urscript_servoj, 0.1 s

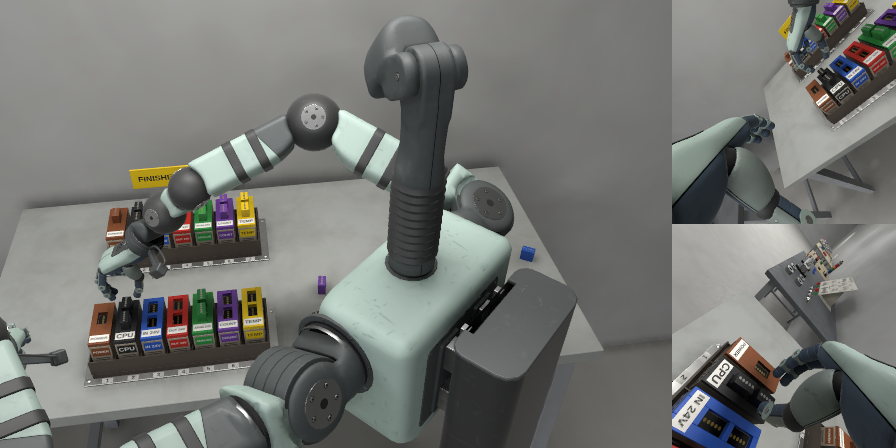R joints 118 -11 55 73 33 -7 -33, 550 146 1001, 1 0 -100, 78 63 1, 29, tips 12 19 104, 20 60 106, 6 60 105, -8 34 56. L joints 156 80 42 106 66 -17 -89, 453 377 1075, 1 0 -100, -87 50 -1, 81, tips 13 27 93, 18 -105 93, 4 -106 95, -11 -106 91. Torso joints 755. Base. Camera -281 566 1873, 48 -59 -64, -78 -63 0
servoj([2.0535, -0.1906, 0.9597, 1.2741, 0.5817, -0.1196, -0.5834]) # right
rq_move(163) # right
set_thumb([0.012, 0.019, 0.104]) # right
set_index([0.020, 0.060, 0.106]) # right
set_middle([0.006, 0.060, 0.105]) # right
set_ring([-0.008, 0.034, 0.056]) # right
servoj([2.7242, 1.3931, 0.7377, 1.8529, 1.1521, -0.2954, -1.5583]) # left
rq_move(0) # left
set_thumb([0.013, 0.027, 0.093]) # left
set_index([0.018, -0.105, 0.093]) # left
set_middle([0.004, -0.106, 0.095]) # left
set_ring([-0.011, -0.106, 0.091]) # left
set_torso([0.755])
set_base([0.000, 0.000, 0.0000])

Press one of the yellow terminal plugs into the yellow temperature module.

servoj([2.0512, -0.1934, 0.9586, 1.2696, 0.5813, -0.1215, -0.5843]) # right
rq_move(162) # right
set_thumb([0.012, 0.018, 0.104]) # right
set_index([0.020, 0.061, 0.105]) # right
set_middle([0.006, 0.061, 0.105]) # right
set_ring([-0.008, 0.034, 0.055]) # right
servoj([2.7219, 1.3923, 0.7363, 1.8494, 1.1500, -0.2967, -1.5604]) # left
set_thumb([0.013, 0.027, 0.092]) # left
set_index([0.018, -0.106, 0.093]) # left
set_base([0.000, 0.021, -0.0870])
